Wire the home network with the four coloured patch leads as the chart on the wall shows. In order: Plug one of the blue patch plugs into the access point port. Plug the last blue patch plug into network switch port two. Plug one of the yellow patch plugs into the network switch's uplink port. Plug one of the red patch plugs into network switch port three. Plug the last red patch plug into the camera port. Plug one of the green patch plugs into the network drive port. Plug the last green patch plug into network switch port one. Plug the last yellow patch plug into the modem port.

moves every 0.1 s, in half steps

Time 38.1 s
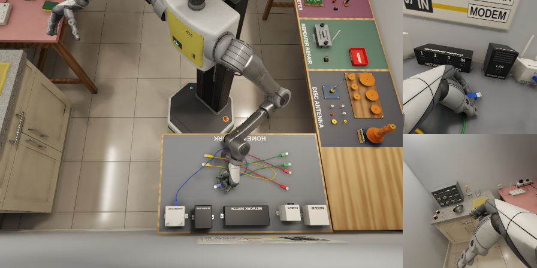C570 R364710437483563424404508528104t509490633i525612635m507613635r489613631e389674553 L530817297439575473460500592000t518461622i519436623m507453575r489456567e605780404

Lt501489496m500500497r500499497
L502496500t501489496m500500497r500499497
L504488501500498500500t501489496m500500497r500499497
L506476503500492500500t501488496m500500497r500499497
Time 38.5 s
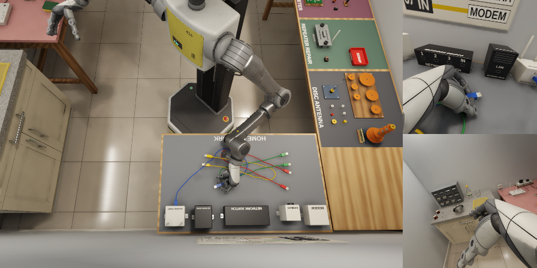C570 R364710437483563424404508528104t509490633i525612635m507613635r489613631e389674553 L530816297439575473460500592000t518461622i519436623m507453571r489455563e605780403

L512460504500482500500t501488496m500499497
L518448503500474500500t501488496r500499498
L530442502500464500500t501489495m500499499r500499499
L540444502500456500500t501489495m500499499e464528511
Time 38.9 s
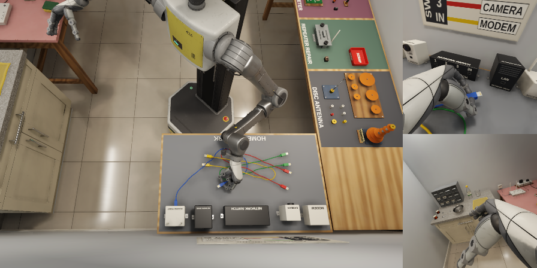C570 R364710437483563424404508528104t509490633i525612635m507613635r489613631e389674553 L534807297445575463444500583000t518461622i519436623m507452568r489454560e601784406

L552456502500450500500t501489495e458532508
L560470503500448500500t501489496e452534507
L563484501500448500500t501489496e449534504
L563492499502448500500t501489496e448532498
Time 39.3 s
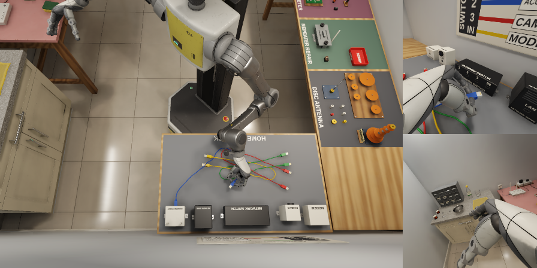C570 R364710437483563424404508528104t509490633i525612635m507613635r489613631e389674553 L547800296461574445418499557001t518461622i519436623m507451568r489454560e592790408

L565500496502446500500t501488496e447530492
L566508492500446500500t501488496e446528484
L560518481500448500500t500488496e446526470
L553528470500450500500t500489496e446522457
